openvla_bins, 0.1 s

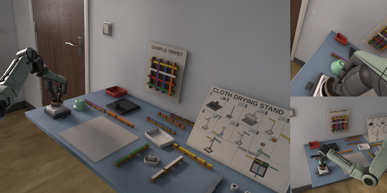R -460 4 1194, -10 91 40, 76 -19 62, 0, tips 19 47 148, 22 66 150, 8 52 83, -13 49 74. Base. Camera 1421, 9 -91 -40

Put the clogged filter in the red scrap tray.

136 122 134 128 125 126 0 128 128 128 128 128 128 128 128 128 128 128 128 128 128 128
